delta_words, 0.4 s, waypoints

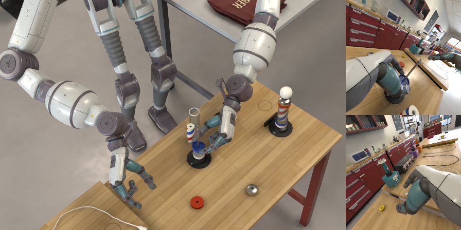R -183 1421 856, 65 64 -40, -52 0 -85, 38, tips 21 18 153, 21 98 155, 9 54 93. L 7 1481 1090, -81 50 -30, -35 1 94, 25, tips 23 -27 153, 23 -88 155, 9 -56 79. Base. Camera 1565, -5 77 64, 100 6 0

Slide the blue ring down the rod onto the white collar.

R right 0 open 1t500500500i500500500m500500500 L down 29 tipaway 0 close 15t501488498i502512498m500500500 B500500500
